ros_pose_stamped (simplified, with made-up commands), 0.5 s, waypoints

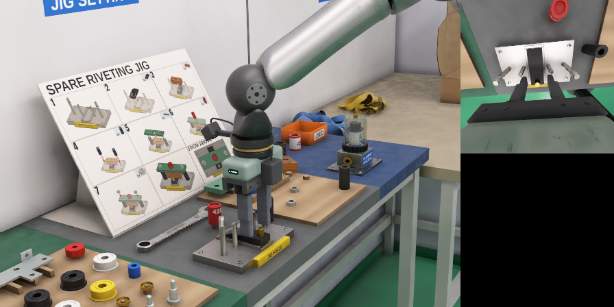R 433 493 50, 0 0 -100, -1 -100 0, 42. Camera -113 1349 495, 54 -78 -30, -83 -56 -4
pose: {position: {x: 0.4335, y: 0.4928, z: 0.0504}, orientation: {x: 1.000, y: -0.006, z: -0.001, w: 0.002}}
gripper: {position: 0.0415}

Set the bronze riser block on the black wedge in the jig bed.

pose: {position: {x: 0.4508, y: 0.4501, z: 0.1238}, orientation: {x: 0.999, y: -0.053, z: -0.005, w: -0.004}}
